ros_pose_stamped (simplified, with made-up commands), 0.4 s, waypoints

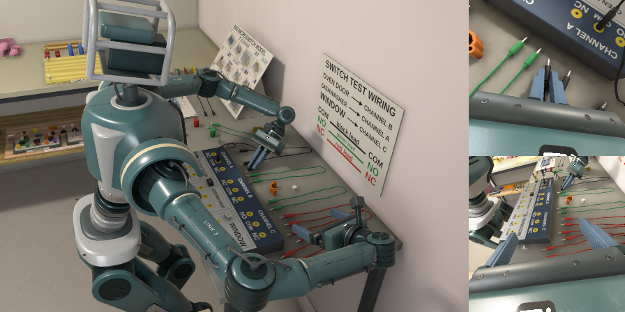R 404 -327 991, -16 92 -36, 98 17 0, 110. L 439 138 836, -66 -26 -70, -37 93 0, 11. Base. Camera -98 -1016 1750, 31 76 -57, 93 -35 3
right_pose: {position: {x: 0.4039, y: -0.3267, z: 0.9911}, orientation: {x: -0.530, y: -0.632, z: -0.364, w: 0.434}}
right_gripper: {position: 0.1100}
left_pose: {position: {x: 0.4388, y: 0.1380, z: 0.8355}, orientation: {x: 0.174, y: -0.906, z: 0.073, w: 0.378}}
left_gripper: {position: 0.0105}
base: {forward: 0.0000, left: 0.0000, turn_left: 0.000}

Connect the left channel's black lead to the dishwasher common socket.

right_pose: {position: {x: 0.4041, y: -0.3268, z: 0.9910}, orientation: {x: -0.530, y: -0.632, z: -0.364, w: 0.434}}
left_pose: {position: {x: 0.4223, y: 0.1451, z: 0.9738}, orientation: {x: 0.205, y: -0.900, z: 0.094, w: 0.374}}
left_gripper: {position: 0.0000}
